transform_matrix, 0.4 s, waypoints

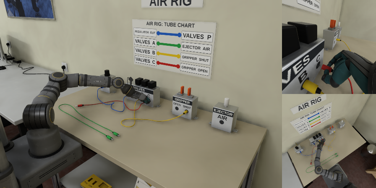R 641 -118 37, 60 -1 -80, -2 -100 0, 3, tips 15 26 91, 16 46 93, 5 37 53. Base. Camera -292 -836 602, 71 58 -40, 62 -78 -3
matrix: 0.798 -0.016 0.603 0.641 -0.010 -1.000 -0.013 -0.118 0.603 0.005 -0.798 0.037; gripper: 0.003; thumb: 0.015 0.026 0.091; index: 0.016 0.046 0.093; middle: 0.005 0.037 0.053
base: 0.000 0.000 0.000

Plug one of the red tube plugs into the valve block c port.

matrix: 0.797 -0.016 0.604 0.653 -0.010 -1.000 -0.013 -0.116 0.605 0.005 -0.797 0.037; gripper: 0.000; thumb: 0.017 0.045 0.078; index: 0.021 0.025 0.074
base: 0.000 0.001 0.000
